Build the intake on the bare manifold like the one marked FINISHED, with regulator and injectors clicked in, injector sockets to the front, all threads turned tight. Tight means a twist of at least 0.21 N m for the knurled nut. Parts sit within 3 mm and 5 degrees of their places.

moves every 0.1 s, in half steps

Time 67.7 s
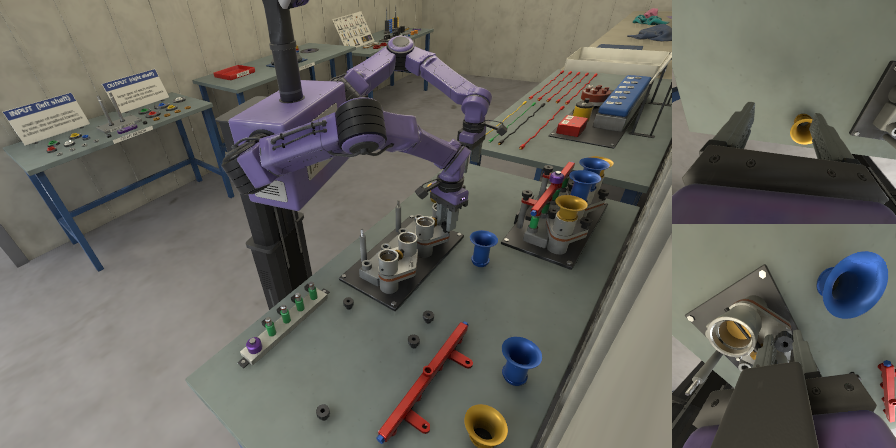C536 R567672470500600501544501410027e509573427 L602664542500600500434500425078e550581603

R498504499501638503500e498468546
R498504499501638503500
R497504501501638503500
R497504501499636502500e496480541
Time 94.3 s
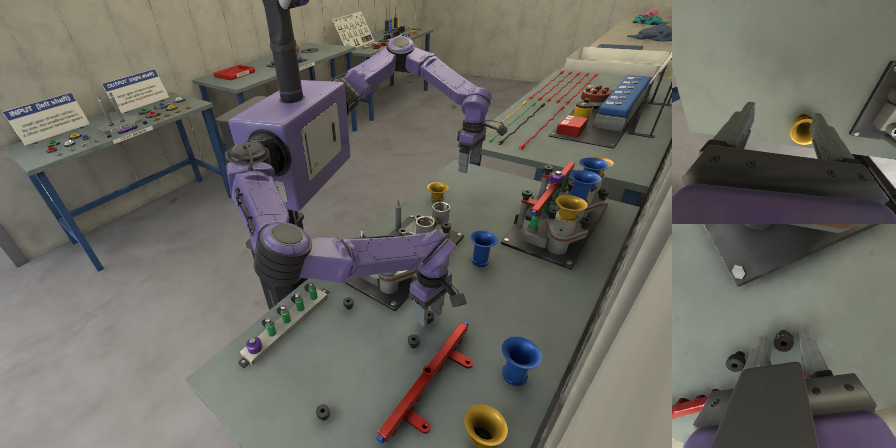C536 R543693406500600500578500562029e470609378 L602664542500600500434500425078e550582603

R500500500500500500470
hold
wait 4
R499488502
R498470504500492500500
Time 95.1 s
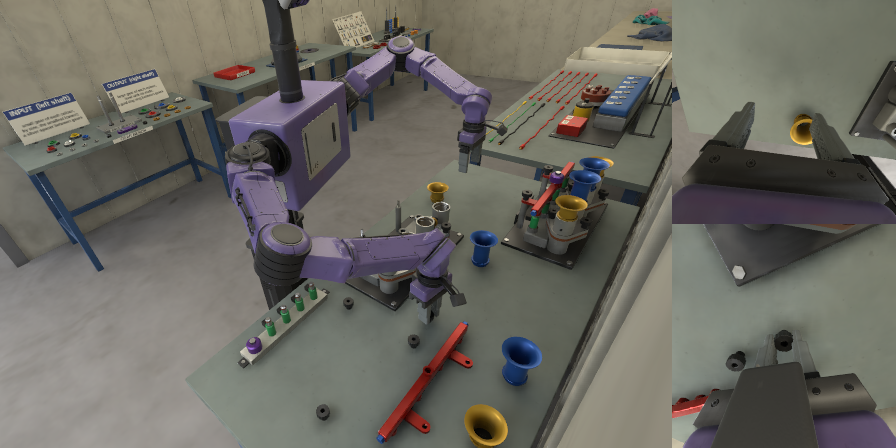C536 R543692406500600500578500562025e470609378 L602664542500600500434500425078e550582603

R495436522498464499500e492476493
R490408544500430500500e494470494
R486396568500398500500e499468497
R482400579499378502500e506474501
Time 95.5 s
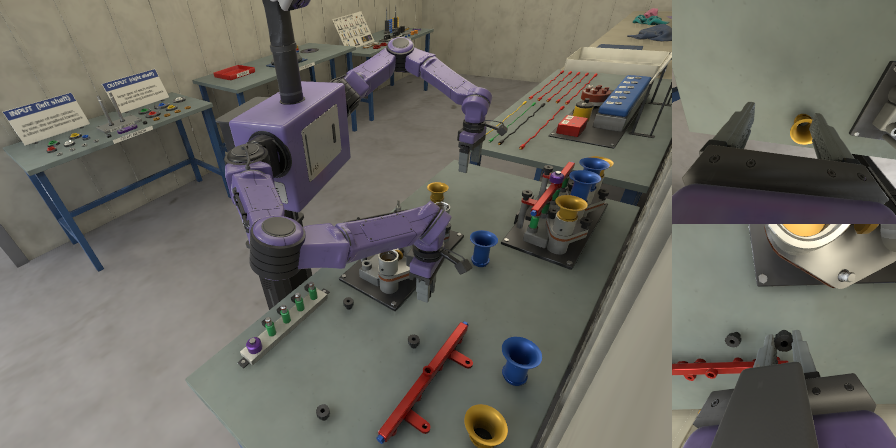C536 R542677414501600500545500589025e468604377 L602664542500600500434500425078e550582603

R481416585499368502500e516478504
R481432585499364502500e523488508 Le500498500
R482448584499368502500e525494509
R484466580500374500500e531502514
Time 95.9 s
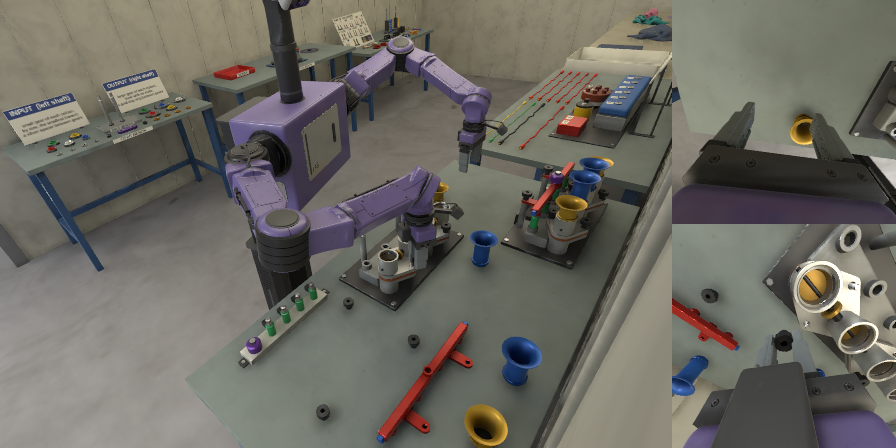C536 R539666427500600499476501597025e472601378 L602664542500600500434500425078e550582603

R485496565502400501500e524514511
R491516545502428501500e519524510
R494522524502462501500
R497512510500484500500
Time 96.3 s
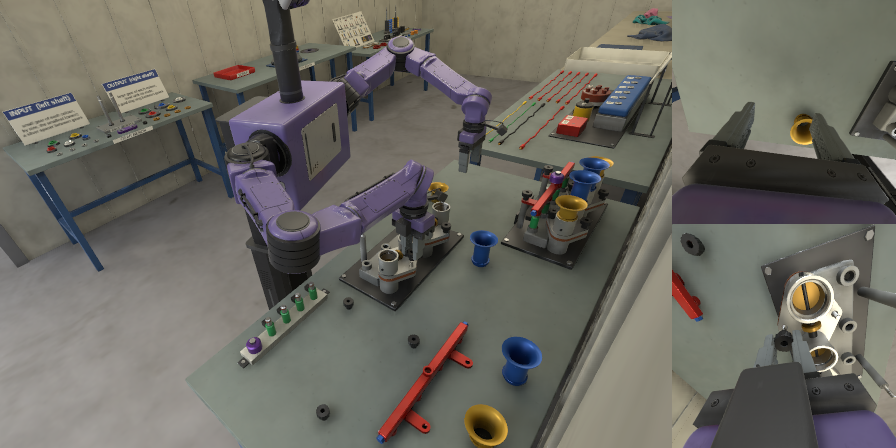C536 R537667437500600500432500573025e476604380 L602664542500600500434500425078e550582603

R499504502500496500500
hold
hold
R500500500
R500504500
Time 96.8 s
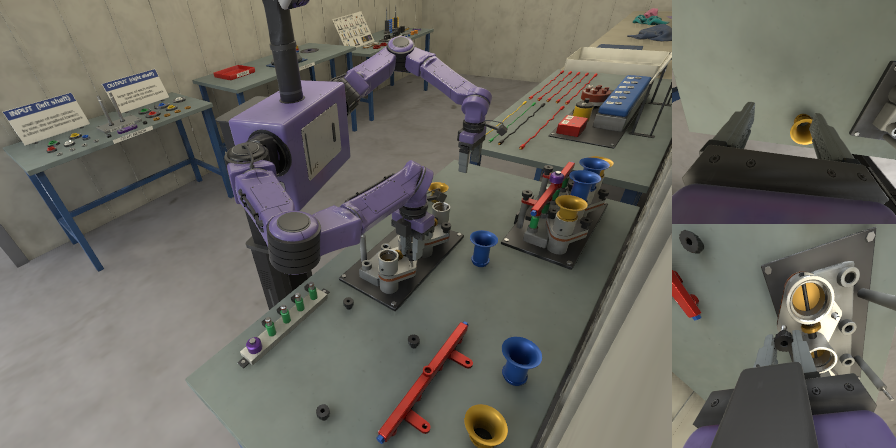C536 R537667437500600500431500572025e476604380 L602664542500600500434500425078e550582603

R501506498
R500510500
R500512500
R500514500
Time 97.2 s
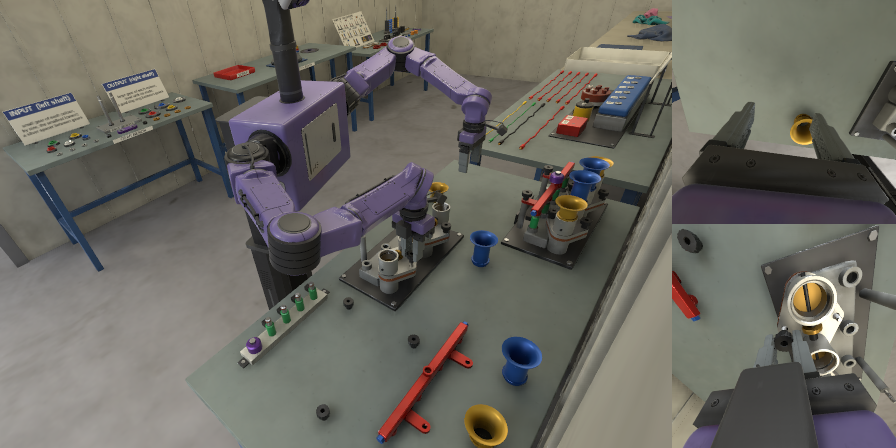C536 R537668437500600500431500573025e476605380 L602664542500600500434500425078e550582603

R498514499
R498514499
R498514499
R500514500
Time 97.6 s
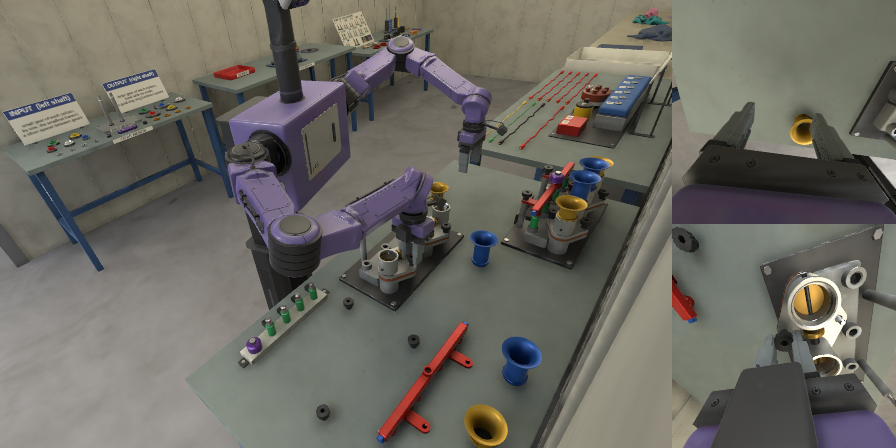C536 R537671437500600500431500572025e476606380 L602664542500600500434500425078e550582603

R500510500
hold
hold
hold
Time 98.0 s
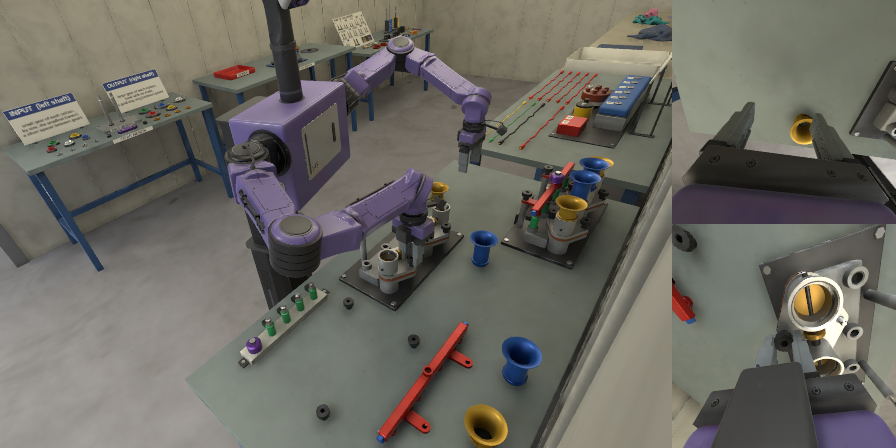C536 R537672437500600500431500573025e476607380 L602664543500600500434500425078e550582603

R498504499500546500500
R498504499500594500500e501486498
R498504499500630500500
R498504499500640500500e505482503
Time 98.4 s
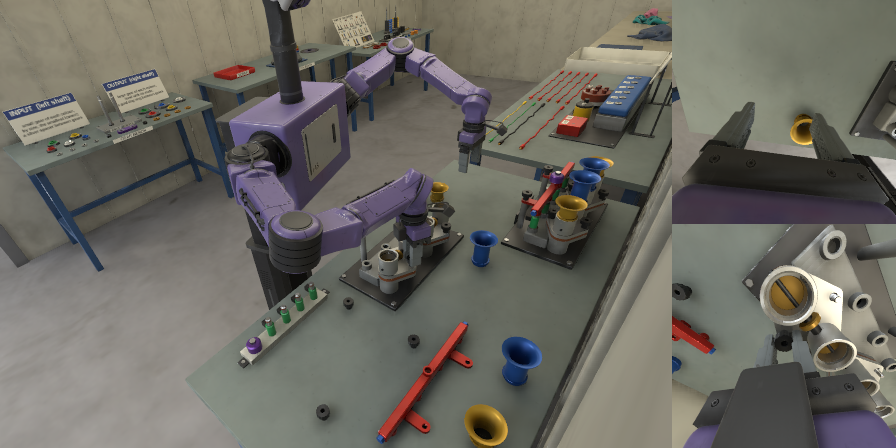C536 R537672437500600500477500597025e476604380 L602664543500600500434500425078e550582603

R498504499500642500500
R498504499500642500500e507482504
R499504502500640500500
R499504502500640500500e507480504
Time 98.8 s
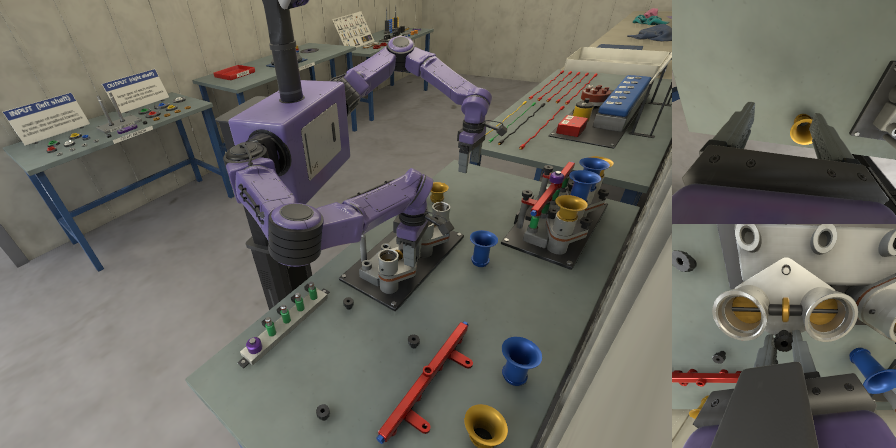C536 R537672437500600500549500587025e477600380 L602664542500600500434500425078e550582603

R499504502500640500500
R499504502500642500500e505478503
R499504502500642500500
R499504502500642500500e506476506
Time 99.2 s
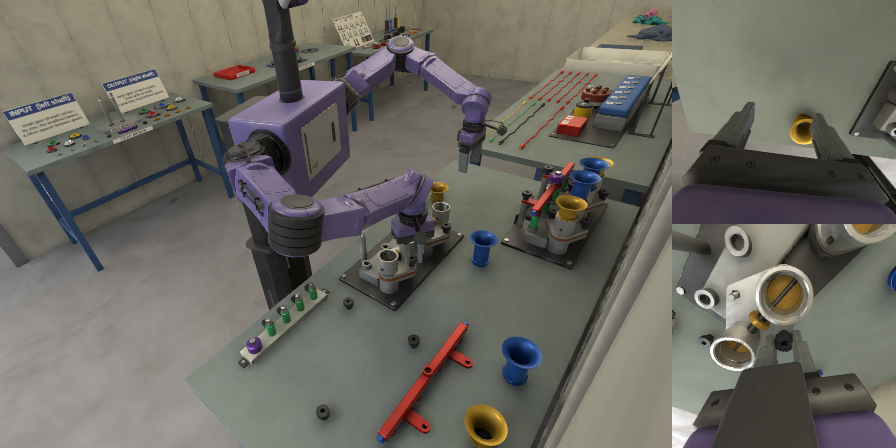C536 R537672436500600499599500511025e478596381 L602664542500600500434500425078e550581603

R501504503500642500500
R501504503501640498500e504478505
R501504503501640498500
R501504503501640498500e504478505
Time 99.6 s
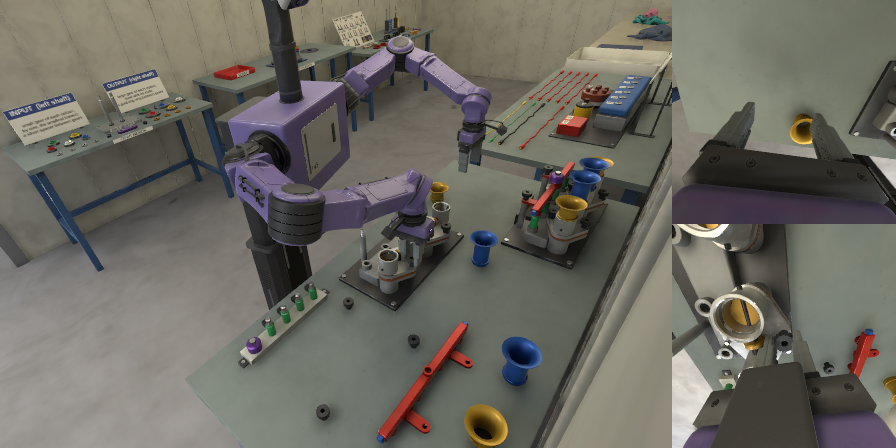C536 R537672436500600499574499433025e479591382 L602664542500600500434500425078e550582603

R501504503501642498500
R502504501501642498500e508470511
R502502501501642498500e506472510
R502502501500642500500
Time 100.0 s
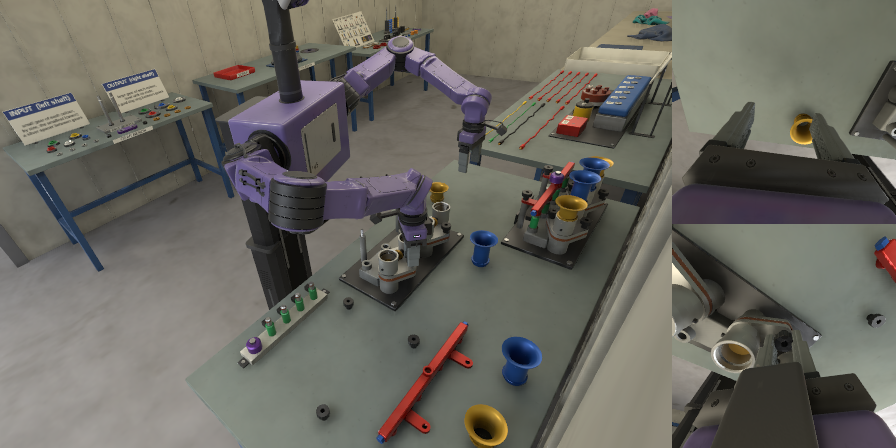C536 R537672437500600499499499400025e480586384 L602664542500600500434500425078e550582603

R502502501500640500500e508470514
R502502501501640498500
R503502499501642498500e508466515
R503502499501642498500e508464518
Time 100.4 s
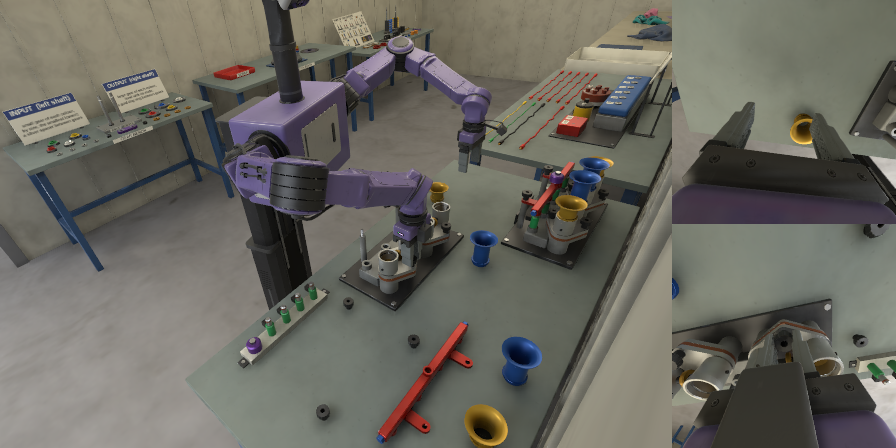C536 R537672437500600500424500435025e481580386 L602664543500600500434500425078e550582603

R503502499500642500500e510466519
R503502499500640500500
R502502501500640500500e515442540
R498504504500638500500e528396588
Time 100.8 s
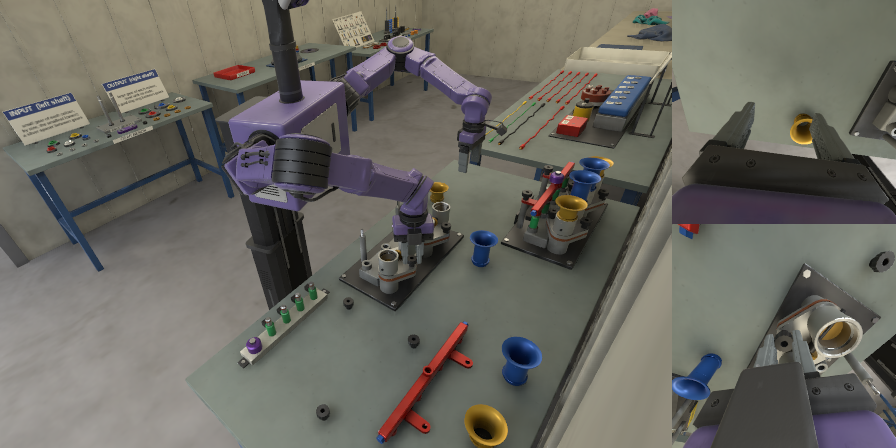C536 R537672437500600500401500513025e483572391 L602664542500600500434500425078e550582603

R498504504500632500500e540358653
R497502501499628502500e544358697
R498502499497596501500
R499502497496556500500
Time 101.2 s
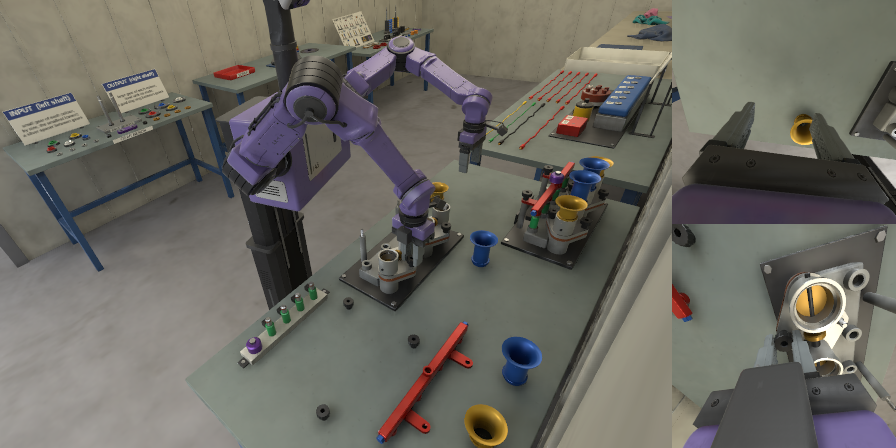C536 R537672437500600501432500573025e489551416 L602665543500600500434500425078e550582603

hold
hold
hold
R500500500500500500500
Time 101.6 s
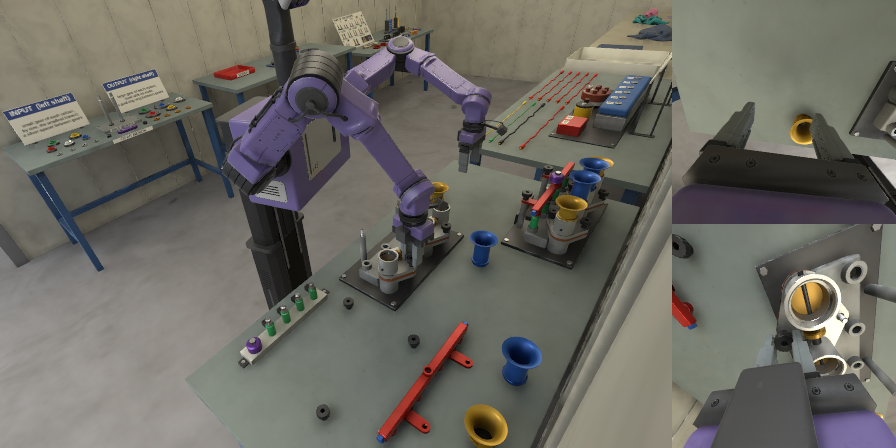C536 R537672437500600500436500576025e490549420 L602664543500600500434500425078e550582603

hold
hold
hold
hold
R500500500500500500510
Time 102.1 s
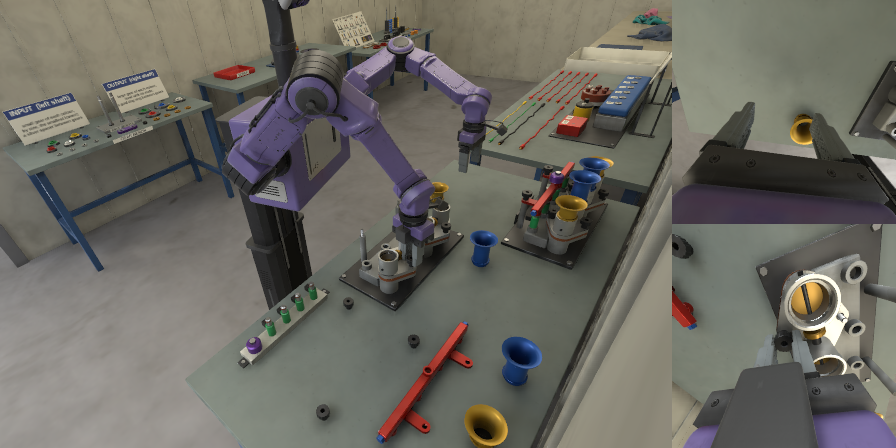C536 R537672437500600500436500577025e490550420 L602664542500600500434500425078e550582603

R498500499498498499508
hold
hold
R500490500500496500500e495492509
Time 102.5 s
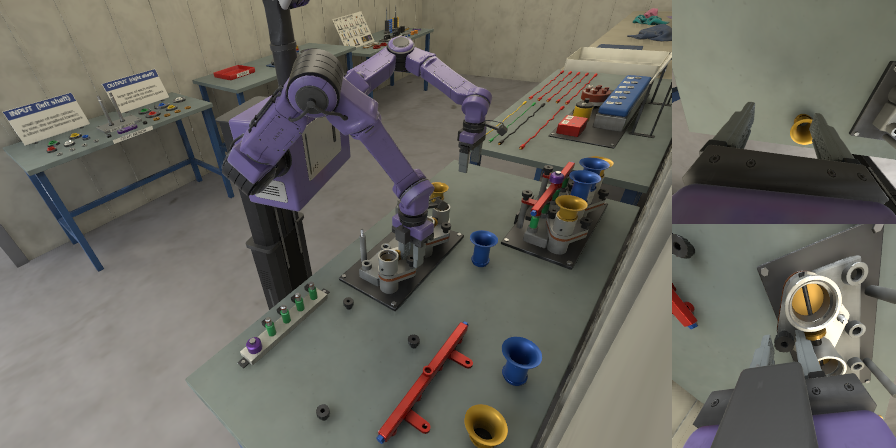C536 R537672437500600499435501576033e490549421 L602664542500600500434500425078e550582603

R500474500500488500500e485482510
R500468500500462500500e482478513
R500478500500422500500e486486504
R497492501499388502500
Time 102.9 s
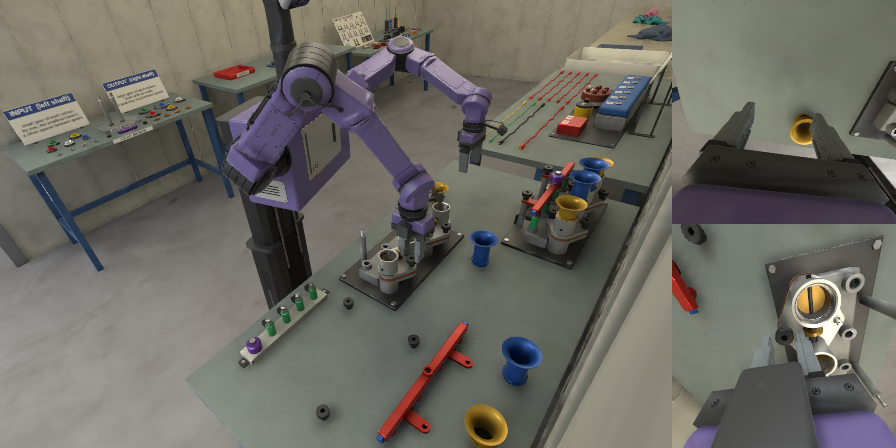C536 R537668437501600499426501567033e488546423 L602664542500600500434500425078e550582603

R500500500499370502500
R500500500499364502500
R501500498502364501500e488534425
R498500499502364501500
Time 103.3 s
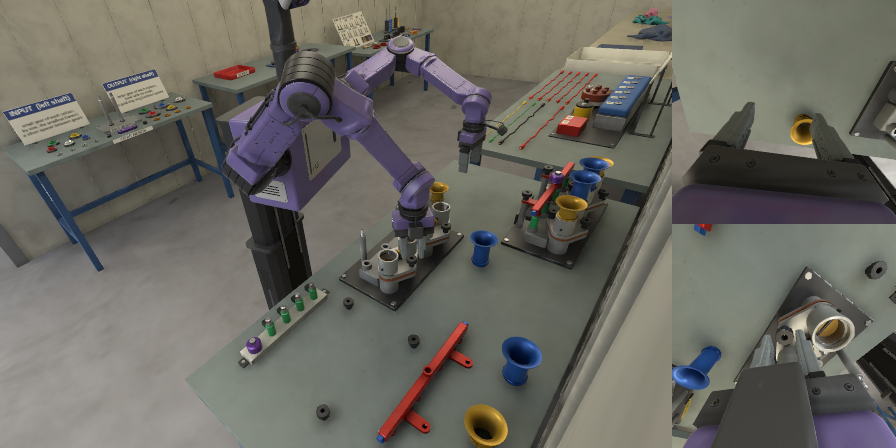C536 R537668437500600499401500486033e487550414 L602664542500600500434500425078e550582603

R498500499500364500500e486544424
R500500500500364500500
R500500500500364500500e488548439
R501500498500364500500
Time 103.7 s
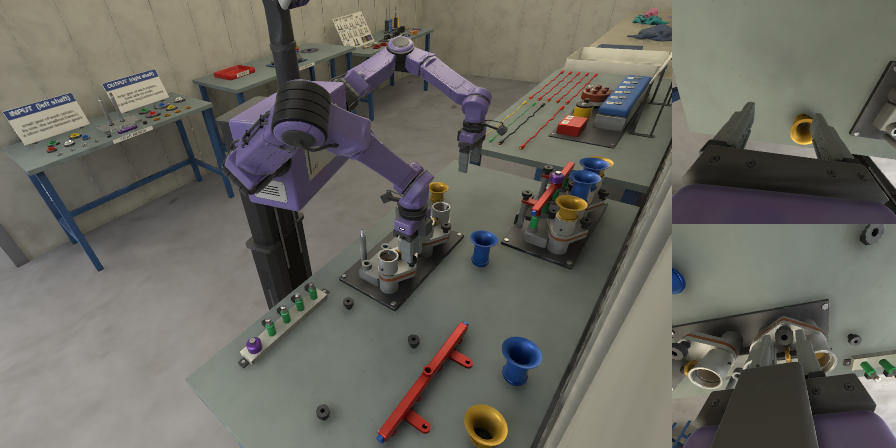C536 R537668437500600500443500418033e484557402 L602664542500600500434500425078e550582603

R501500498500364500500e489548449
R500500500500364500500
R500500500499366502500e493550458
R500500500498366499500
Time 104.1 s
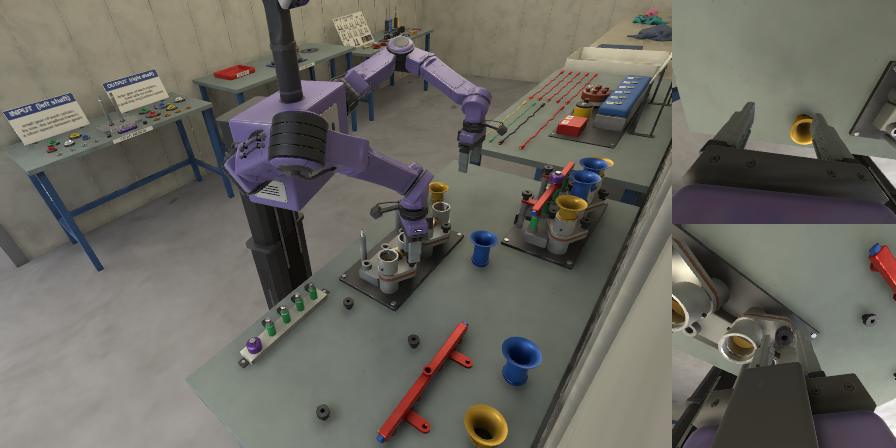C536 R537668437500600500512500401033e483565394 L602664542500600500434500425078e550582603

R500500500498364499500e491548466
R499500502500364500500
R497502501499364502500e492544473
R500500500499364502500
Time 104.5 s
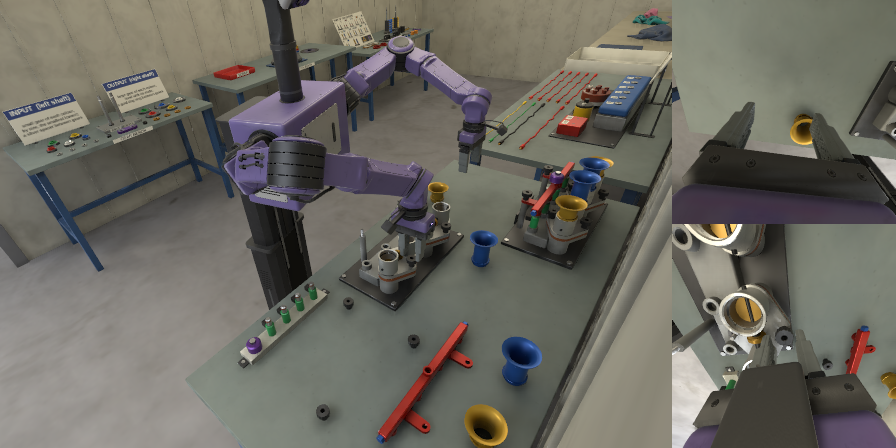C536 R537668437500600500586500449033e481573388 L602664542500600500434500425078e550582603

R500500500500364500500e492542477
R500500500500364500500
R500500500500364500500e493538483
R500510500500384500500
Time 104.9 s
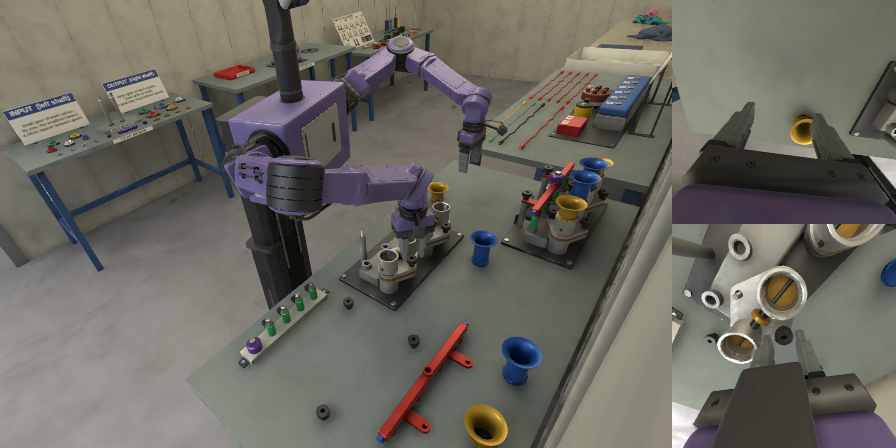C536 R537668437500600500596500528033e480580385 L602664542500600500434500425078e550582603

R500526500500420500500
R500534500500458500500
hold
R500510500500496500467
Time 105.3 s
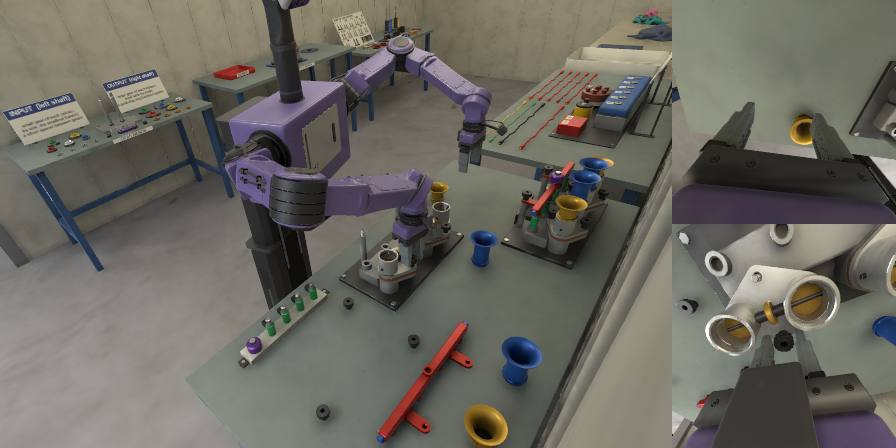C536 R537672437500600500579500561033e481584384 L602664542500600500434500425078e550582603

hold
R500500500501528498500e498500499
R500500500500572500500
R500500500500614500500e504476509
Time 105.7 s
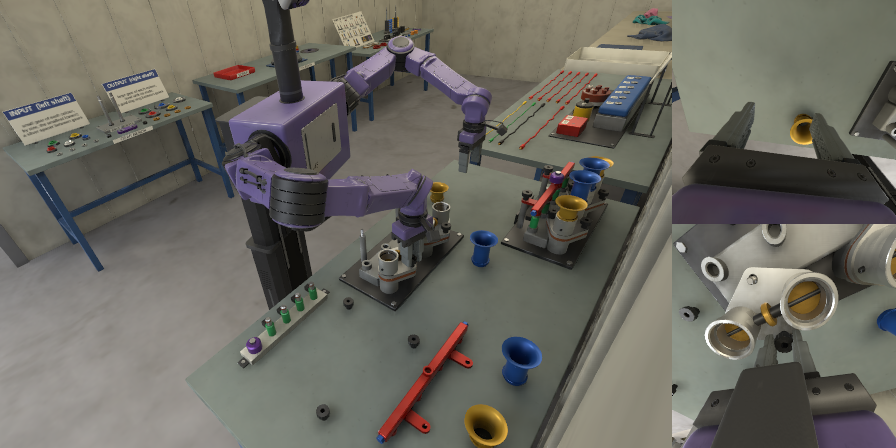C536 R537672437500600500584500555025e481584384 L602664542500600500434500425078e550582603

R500500500501634498500
R500500500501640498500e506468515
R500500500500640500500
R500500500500640500500e509464521
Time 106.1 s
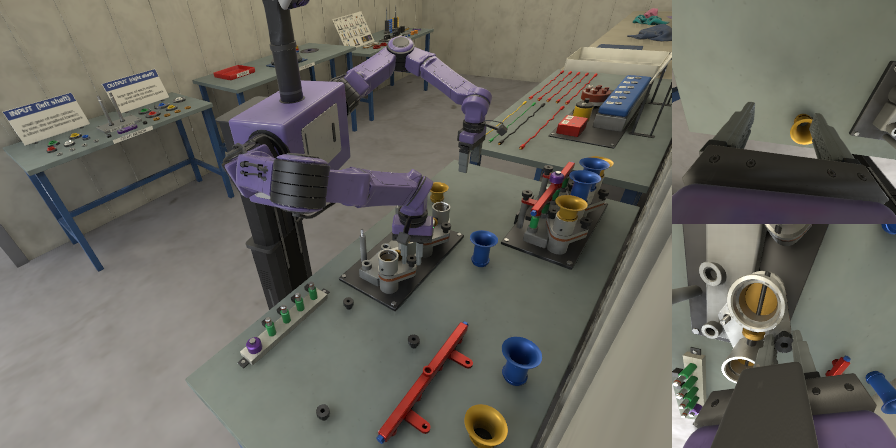C536 R537672437500600500595500469025e482578387 L602664542500600500434500425078e550582603

R500500500498640499500
R500500500498640499500e509460525
R500500500498640499500
R500498500498640499500e511458531
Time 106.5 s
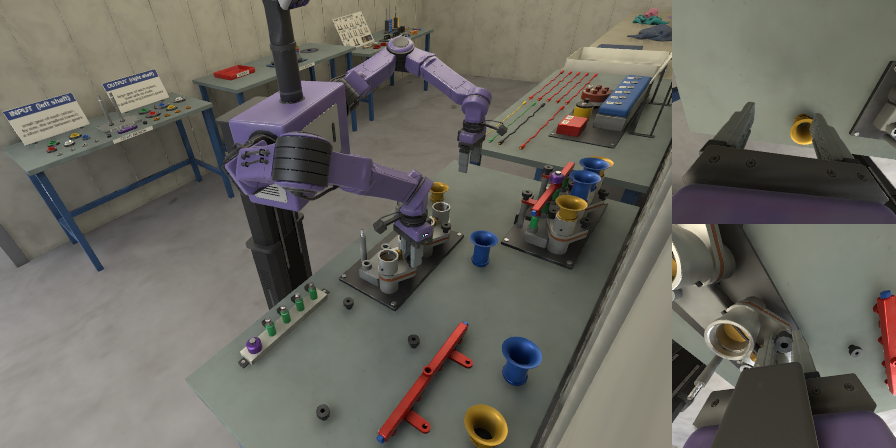C536 R537673437500600500540500408025e484571391 L602664542500600500434500425078e550582603

R500498500498642499500
R500498500500642500500e512456541
R500498500500640500500
R500498500500640500500e512454550
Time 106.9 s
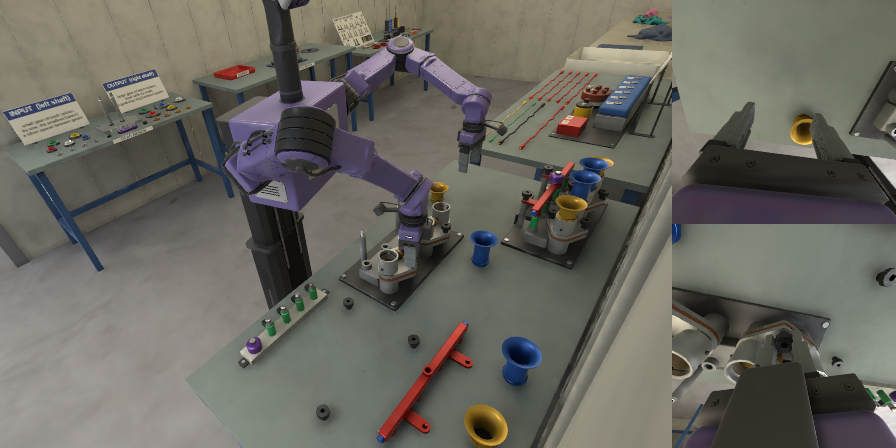C536 R537673437500600500458500409025e486563398 L602664542500600500434500425078e550582603

R500498500498640499500e513454555
R500498500498640499500
R500498500500640500500e513458564
R500498500500640500500e513460568
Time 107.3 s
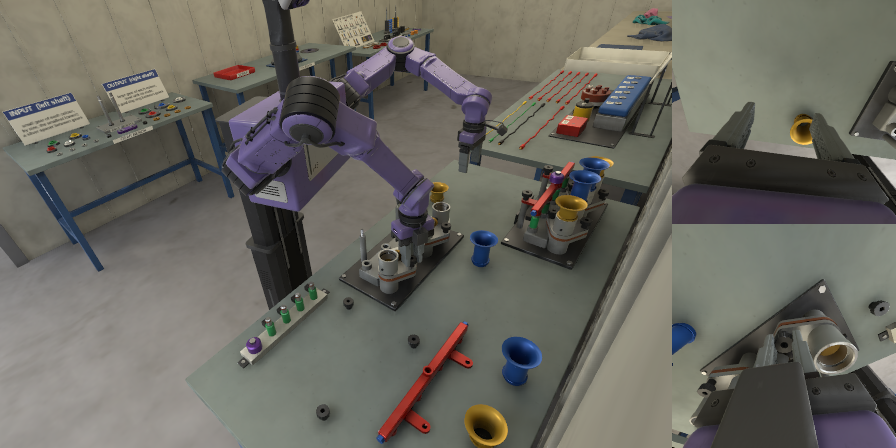C536 R537673437500600500404500472025e488555408 L602664542500600500434500425078e550582603

R500498500498640499500
R499498502500640500500
R499498502500640500500e518462619
R500498500498616499500e515470615
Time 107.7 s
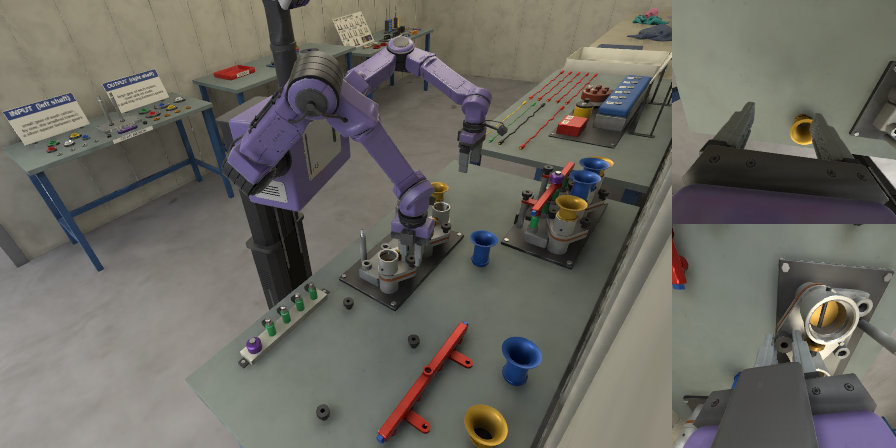C536 R537673437500600501415500553025e491549423 L602664542500600500434500425078e550582603

R500498500497570501500
R500498500497528501500
hold
hold
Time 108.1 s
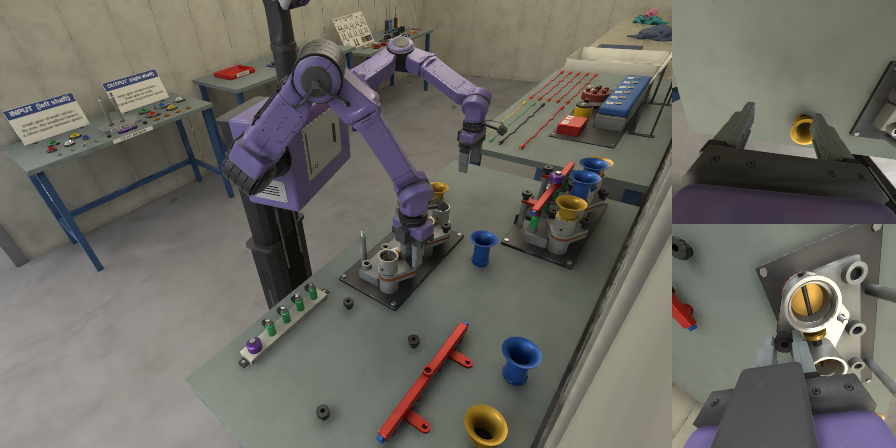C536 R537673437500600500436500577025e492547432 L602664542500600500434500425078e550582603

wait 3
R500496500
hold
hold
R500496500498500499510
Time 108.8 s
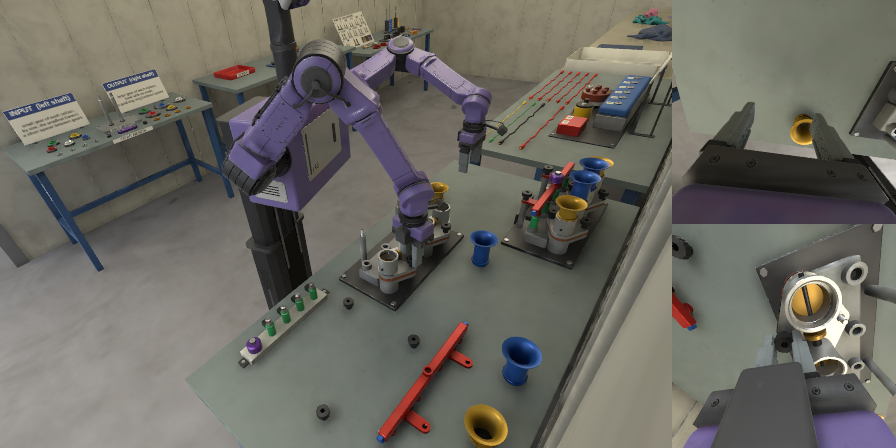C536 R537673437500600500436500576025e492547432 L602664542500600500434500425078e550582603

R500496500498500499508e499496515
Re499496518
R499498502
R499490502500496500500
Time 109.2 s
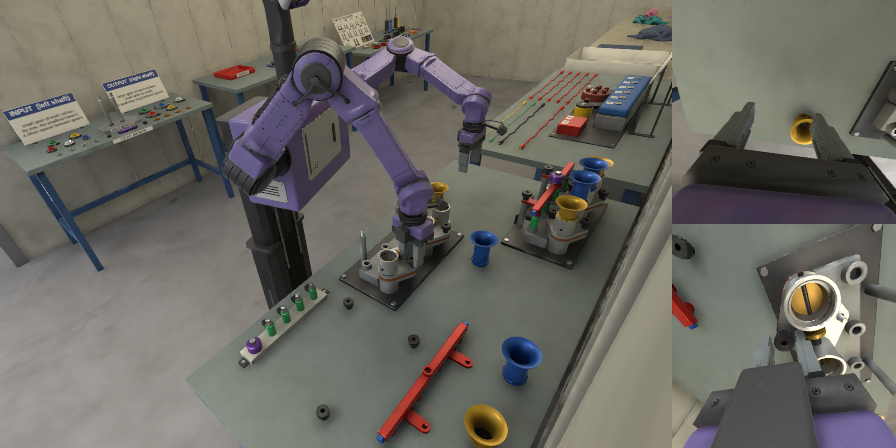C536 R537672437500600499436501576033e492546434 L602664543500600500434500425078e550582603

R500474500500488500500e485484503
R498468499500460500500
R498476499500420500500
R497490501500384500500
